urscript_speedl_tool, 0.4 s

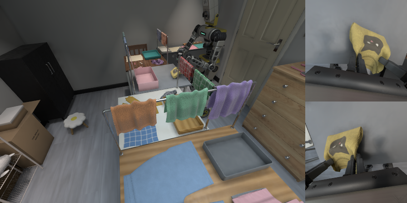R 278 721 1528, -18 93 -33, -18 30 94, 5. L 299 722 1423, -29 92 24, -19 -31 93, 5. Base. Camera 1583, -4 64 77, 100 6 0

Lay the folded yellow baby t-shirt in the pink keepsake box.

speedl(in_tool([0.004, -0.001, -0.005, 0.00, 0.00, 0.00]), a=5) # right
rq_move(244) # right
speedl(in_tool([0.003, 0.003, -0.007, 0.00, 0.00, 0.00]), a=5) # left
rq_move(245) # left
set_base([0.000, 0.000, 0.000])
